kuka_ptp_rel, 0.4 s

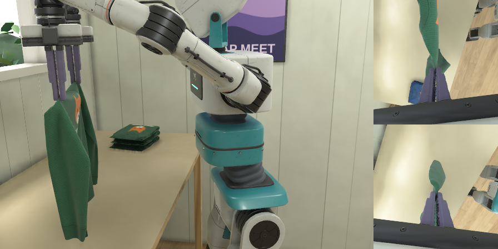R joints 130 3 -116 47 -46 102 -48, 524 -66 1234, 0 0 -100, -100 4 0, 5. L joints 125 28 -101 60 114 -110 -54, 525 226 1235, 0 0 -100, -100 -3 0, 4. Torso joints 398. Base. Camera 356 1138 1379, -15 -96 -25, -99 16 -2

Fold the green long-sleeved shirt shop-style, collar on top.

R: PTP_REL {A1 -0.01, A2 -0.05, A3 0.00, A4 -0.03, A5 -0.01, A6 0.01, A7 0.01}
R: GRIP(6.4)
L: PTP_REL {A1 0.00, A2 0.06, A3 0.00, A4 0.04, A5 0.00, A6 0.01, A7 -0.01}
L: GRIP(0.7)
